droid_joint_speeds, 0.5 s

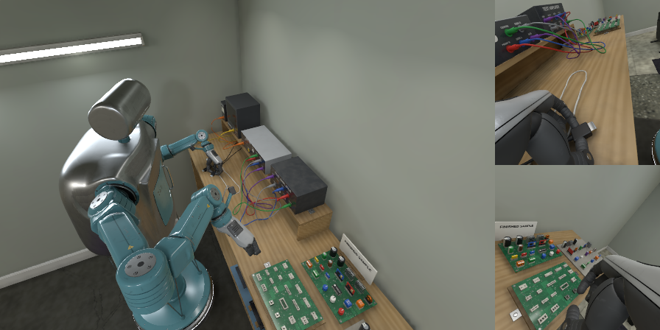R joints 121 63 -116 137 59 -94 133, 436 -300 1022, 17 12 -98, 58 -82 0, 11, tips 17 28 106, 18 66 108, 7 43 74. L joints -8 27 25 113 69 -90 -33, 324 326 816, -21 -27 -94, -82 57 2, 6, tips 18 -32 106, 19 -62 108, 7 -44 65. Torso joints 306. Base. Camera 397 -780 1743, 8 78 -62, 99 -14 -4

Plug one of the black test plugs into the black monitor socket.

[0.00, 0.00, 0.00, 0.00, 0.00, 0.00, 0.00, 0.88, 0.000, 0.000, 0.000, 0.000, 0.000, 0.000, 0.000, 0.000, 0.000, 0.10, 0.07, 0.10, 0.16, 0.06, -0.17, 0.29, 1.00, -0.001, 0.003, 0.003, -0.001, -0.004, 0.005, 0.000, -0.002, -0.004, -0.001, 0.000, 0.000, 0.000]
